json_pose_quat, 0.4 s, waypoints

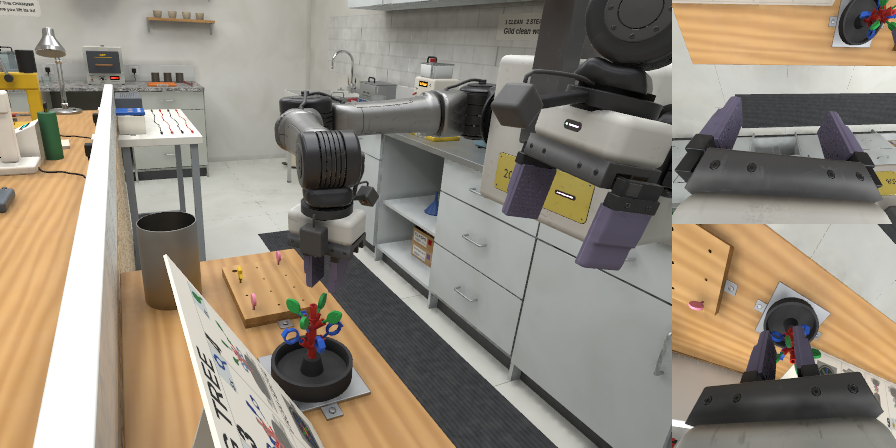R 493 25 990, -4 -4 -100, -65 76 0, 24. L 388 296 1159, 16 -7 -99, -16 -99 4, 94. Camera 728 566 1306, -39 -85 -37, -92 40 4
{"right": {"position": [0.493, 0.025, 0.990], "rotation": [0.024, 0.346, -0.938, 0.010], "gripper": 0.024}, "left": {"position": [0.388, 0.296, 1.159], "rotation": [0.027, 0.993, -0.080, 0.081], "gripper": 0.094}}

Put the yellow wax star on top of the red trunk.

{"right": {"position": [0.488, -0.035, 1.009], "rotation": [0.119, 0.074, -0.990, 0.007]}}
